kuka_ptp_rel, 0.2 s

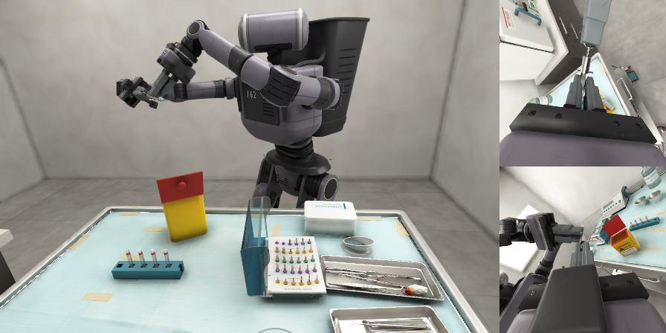R joints 90 31 -79 64 -13 60 141, 560 -45 343, -3 100 -3, 78 0 -62, 3. L joints 101 18 -65 89 -115 89 -26, 550 34 349, 66 -25 -71, -74 -4 -68, 11. Torso joints 376. Camera 820 861 435, -53 -76 -37, -80 60 -7

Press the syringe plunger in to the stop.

R: GRIP(0.0)
L: PTP_REL {A1 -0.11, A2 0.13, A3 0.11, A4 -0.08, A5 0.32, A6 -0.18, A7 -0.60}
L: GRIP(20.9)
